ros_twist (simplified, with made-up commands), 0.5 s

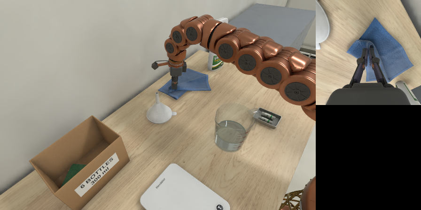R 800 -66 42, 11 -1 -99, 70 -71 8, 4. Camera 335 492 611, 53 -49 -69, -74 -67 -9

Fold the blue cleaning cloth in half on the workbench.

twist: {linear: {x: 0.001, y: 0.000, z: -0.002}, angular: {x: 0.00, y: 0.00, z: 0.00}}
gripper: {position: 0.000}
